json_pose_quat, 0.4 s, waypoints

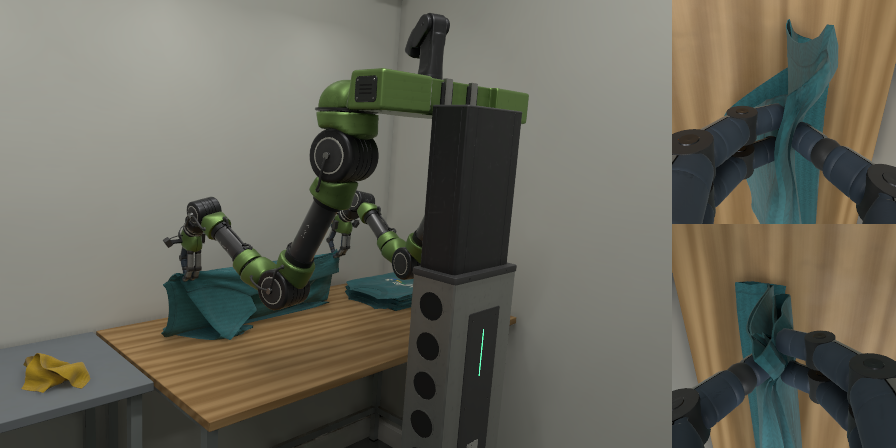R 658 -311 1007, 17 1 -99, -98 -8 -17, 0, tips 0 -11 144, 12 3 146, -12 4 146. L 654 299 1006, 17 -1 -99, 98 -9 17, 1, tips 0 11 145, 12 -7 147, -12 -7 146. Base. Camera -837 1094 1449, 72 -67 -16, -67 -74 5
{"right": {"position": [0.658, -0.311, 1.007], "rotation": [0.060, -0.734, 0.674, -0.057], "gripper": 0.000, "thumb": [0.000, -0.011, 0.144], "index": [0.012, 0.003, 0.146], "middle": [-0.012, 0.004, 0.146]}, "left": {"position": [0.654, 0.299, 1.006], "rotation": [0.061, 0.735, 0.673, 0.057], "gripper": 0.001, "thumb": [0.000, 0.011, 0.145], "index": [0.012, -0.007, 0.147], "middle": [-0.012, -0.007, 0.146]}, "base": [0.000, 0.000, 0.000]}

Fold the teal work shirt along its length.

{"right": {"position": [0.696, -0.311, 1.025], "rotation": [0.063, -0.734, 0.674, -0.059], "thumb": [0.000, 0.018, 0.127], "index": [0.012, -0.020, 0.132], "middle": [-0.012, -0.019, 0.132]}, "left": {"position": [0.693, 0.300, 1.025], "rotation": [0.069, 0.735, 0.672, 0.064], "gripper": 0.000, "thumb": [0.000, -0.019, 0.126], "index": [0.012, 0.019, 0.132], "middle": [-0.012, 0.016, 0.133]}}
